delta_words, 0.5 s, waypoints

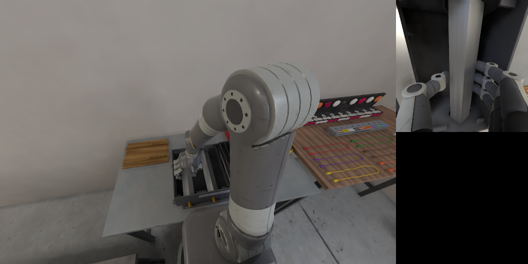R -65 701 363, -19 98 -3, -97 -20 -17, 50, tips 0 -37 175, 30 36 178, 0 36 178, -30 36 178. Base. Camera 788, 0 72 70, 100 0 0

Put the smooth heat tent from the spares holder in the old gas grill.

R down 9 tipaway 0 open 5t500497500i500504500m500504500r500504500 B500500500
